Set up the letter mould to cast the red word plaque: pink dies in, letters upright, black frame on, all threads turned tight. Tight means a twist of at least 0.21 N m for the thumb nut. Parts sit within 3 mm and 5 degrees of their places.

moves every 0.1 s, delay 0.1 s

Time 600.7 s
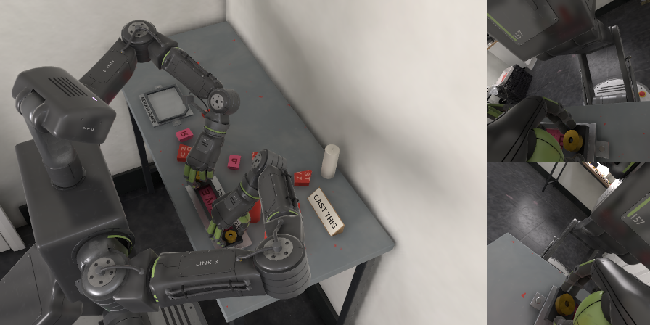C550 R493764412500600500414500449036t515521624i524572625m507572625r490541566l479539559e518698354 L472764459500600500544500590036t515479624i524428625m506427625r490459566l479460559e433703525

R499499499500450499500t500504500i500496500m500496500 L499499499500447499500t500495500i500504500m500504500
R500499500499453500500e495496527 L499498499500451500500i500504500e462487510
R500499501499462500500 L499498499499460500500m500504500
R500499500500480500500t500505500i499498500m500498500 L499498499499478500500t500495499i500503500
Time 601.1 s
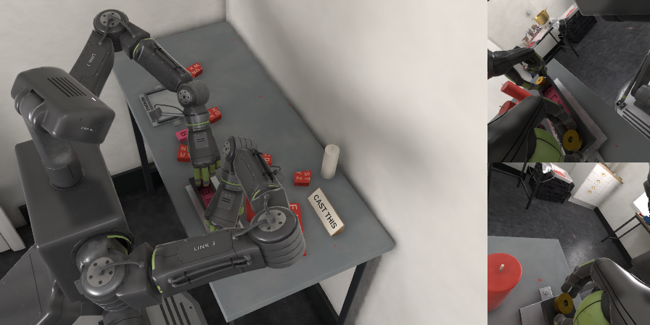C550 R493764412500600500470500405029t515524624i524569625m507569625r490541566l479539559e517697368 L472764460500600500469500595029t515475624i524431625m506431625r490459566l479460559e414700531

Rt501516496i499493498m499493497r500500497l500500498 Lt501486496i499507498m500506498r500500497l500500498
Rt502525492i498487497m499488496 Lt500501500i500501500m501500500r500500501l500501500
Rt504532487i498483495m499485494r500500497l500500497
R500499499500500499500t505532486i498483495m500485494r500500497 Lt500491498i499506499m500503499r500500501l501500500
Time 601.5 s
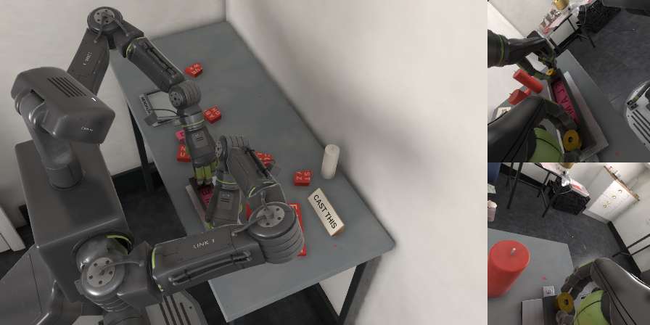C550 R493764413500600500480500402022t514530623i524567625m506566624r490540563l479539557e516697371 L472764460500600500458500591025t515473624i524433625m506432624r490460565l478461559e410698532

Rt505534485i498481494m500484493l501501498 Lt502475492i498513496m499511496r500500497l501499498
Rm500483494r500500497l501501498 Lt502474491i498514496m499512496
R500499498500508500500m499483493r500500497l501501498 L500499499501508500500t503475491i498514496m500512496r500500497l501500497
R500500498500527500500l500500498e502501488 L501500499501528500500t503475491i498515496m500512496r500500497l500500498e518515500
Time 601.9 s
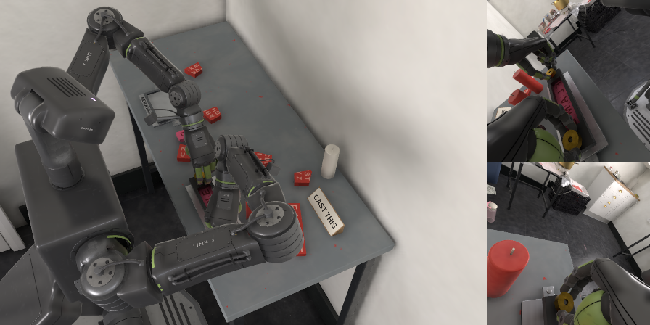C550 R493764413501600500479500402021t514530623i525566625m506565624r490541560l479540555e516696371 L472764460500600500460500592021t515470623i524434625m506434624r490460563l479460557e410698532

R501500498501543500500r500501497l500500498 L501500499500545500500t503474490i498516495l500500498
R501500498501551500500e504502472 L501500499500553500500t502471488i498518494m499514494r500500497l500500498
R501500498501553500500 L501500499500555500500t503468486i497520493m499516493l500499498
R500500497501553500500t506535484r499501499l500501499e502502460 L500500498500556500500t503466485r500499497l500499498e547504478
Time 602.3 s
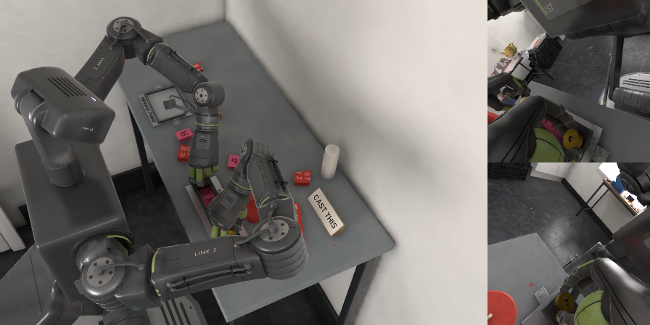C550 R494764412501600500425500434020t514530623i525565625m505565624r490541557l479540552e517697363 L472764460500600500525500597020t516470623i525434625m506434624r490460560l479460554e422704530

R500500497501552501500 L500500498501556500500m500516493l500499498
R500500497501553501500e496500454 L500500498501556500500r500499498l500499498e544501471
R500500497500547500500r500501499l500501499 L500500498501549500500e535493473
R499499498500527500500 L500499499501528500500t502466484r500499498l500499499
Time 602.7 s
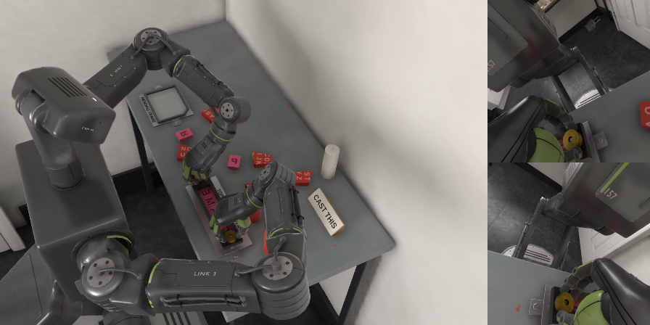C550 R494764412500600500400500506020t514530623i525566625m505565624r490542557l478541552e517698345 L473764459500600499588500548020t516470624i524434625m505435624r490459557l478459552e441706520

L500499500501509500500
hold
hold
R499500498t504523492i497488497m501489496 Lt501477492i498514496m500511496r500499500
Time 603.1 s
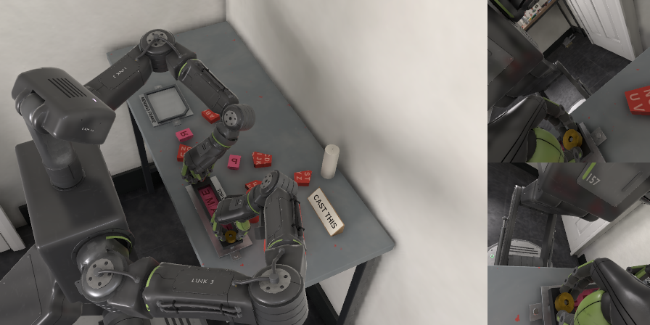C550 R494764412500600500402500521020t514530623i525565625m505565624r490543556l478542551e516697339 L473764459500600500594500534020t516469623i524434625m505435624r490458556l478458551e446704515

Rt501506498i499497499m500497499 L499500499t500495498i499503499m500503499r500499500
Rt500498500i500501500m500501500 Lt500502500i500498500m500499500r500501500
R498500499t500497500i501503500m499503500 Lt500503500i500496500m500497500r500501500
Rt500493500i500506500m500506500r500500501l500500501 Lt500507500i500494500m500494500r500501501l500500501
Rt501492500i500507500m501507500r500500503l501498503 Lt499508500i500494500m501492500r500500503l501502503
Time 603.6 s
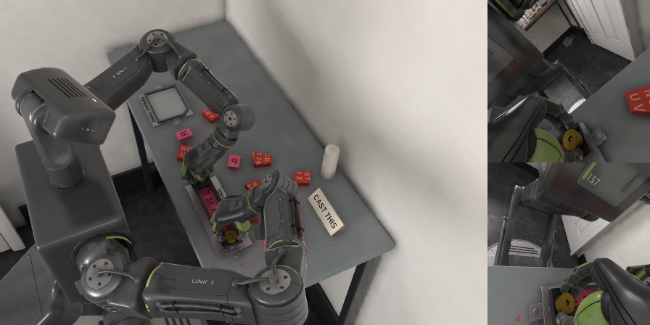C550 R494764412500600500402500521026t513527623i525568625m505568625r490543556l478542551e516697339 L473764459500600500594500534026t516473624i524430626m505432625r490458556l478458551e446704515

Rt501494501i499503500m501504500r500499504l501497504 Lt499506501i500498500m501495501r500501504l501503504
Rt501498501m501501500r500498507l500499503 Lt499502501m501499501r500501507l500501504
Rr500500504l500499502 L498499500l500501503
Rr500501503l500500502 Lr499500504
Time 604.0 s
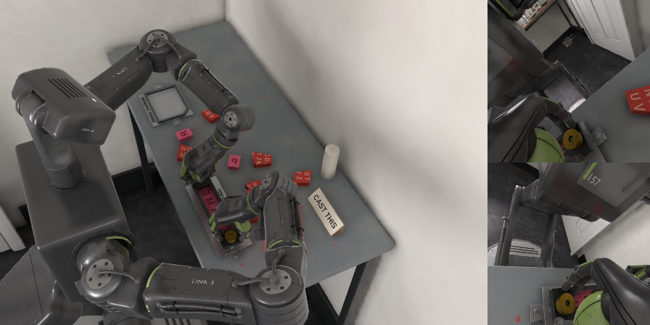C550 R493765412500600500402500520037t514520624i524573625m506573625r490541562l478540555e516697339 L473764459500600500594500534037t515479625i524427626m506426625r491460562l478460556e446704515

R499499500500494500500r500500502 L498499500500493500500l500500502
R499499500500474500500r500500502l500500502 L498499500500473500500r500500502l500500502e483500514
R498499500500456499500 L499499500500454500500
R498499501500449499500r500499501l500500502e504500545 L499499502500446500500l501500502e460498526
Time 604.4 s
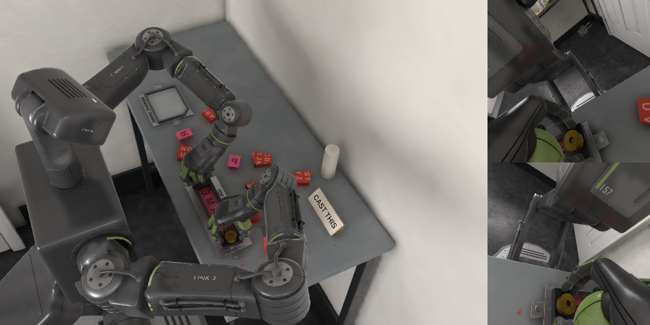C550 R494764411500600500400500495037t514521624i524572625m506573625r490541564l478540557e517698343 L472764459500600501582500557036t515479625i524427625m506427626r490460565l478461558e443704518

R498500501499447500500r500499501 L498499501499444499500
R498499500499447500500e499498541 L499498500500444499500e453494521
R499499500500449500500t500505500i500496500m500496500l501499501 L499498499500446500500t500498500i500501500m500501500
R500499500500452499500r500500501e496496529 L499498499499450500500t501487497i499506499m500506498r500500499l500500499e459489511
